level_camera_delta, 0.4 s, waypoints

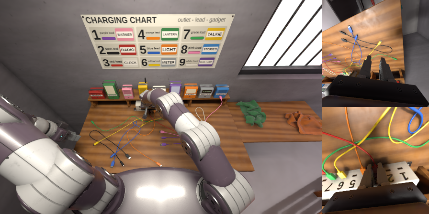R -79 762 561, 0 96 28, -100 0 -1, 16. L -418 596 282, 20 95 24, -87 6 49, 26. Base. Head 0 52. Camera 1623, 0 79 61, 100 0 0

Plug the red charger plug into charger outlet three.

R500500499500500500515 L500500500 B500500500
